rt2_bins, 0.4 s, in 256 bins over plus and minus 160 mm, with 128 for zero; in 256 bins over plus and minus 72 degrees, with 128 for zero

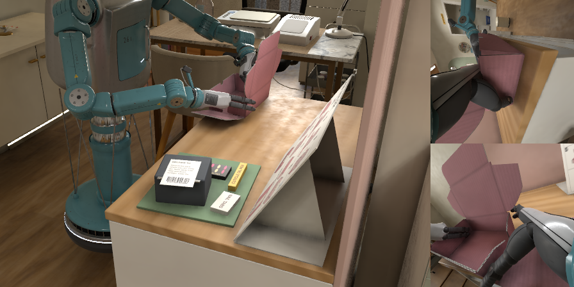R 561 -93 865, 2 89 -46, 100 -3 0, 96, tips 10 -31 113, 25 141 96, 4 142 108. L 610 104 845, 70 -13 -70, 12 99 -6, 6, tips 19 -34 124, 21 -55 125, 3 -55 125. Base. Camera 1072 -1476 1486, -33 82 -47, 93 38 1

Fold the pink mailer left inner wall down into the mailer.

0 119 128 129 128 132 128 0 128 128 128 128 127 129 128 130 127 128 128 128 128 128 128 255 128 128 128 128 128 128 128 128 128 128 128 128
